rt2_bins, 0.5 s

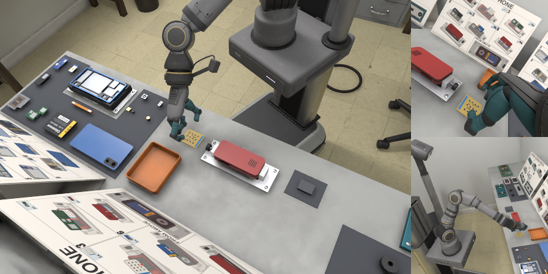R 518 171 41, -11 29 -95, 94 35 0, 32, tips 13 8 92, 13 69 91, 5 37 62. Base. Camera 696 548 626, -28 -48 -83, -79 61 -9

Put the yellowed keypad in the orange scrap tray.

0 128 129 115 128 128 128 158 128 129 127 128 129 128 129 128 128 128 128 128
